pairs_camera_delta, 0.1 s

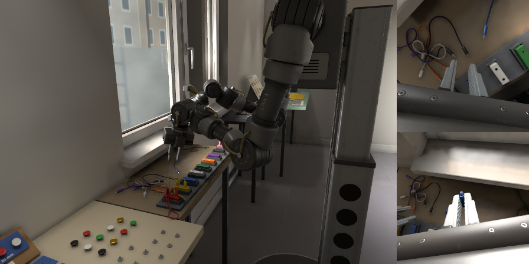R -79 -40 1232, -66 71 23, 2 -30 95, 8. L -96 101 1085, -21 87 45, 95 7 31, 22. Base. Camera 1235, -2 -96 -27

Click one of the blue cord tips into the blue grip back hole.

R: position x=+1 y=+1 z=+2 rotation rx=+0.1 ry=+0.0 rz=-0.2 grip=-8 | L: position x=+0 y=+0 z=+1 rotation rx=+0.0 ry=+0.3 rz=+0.1
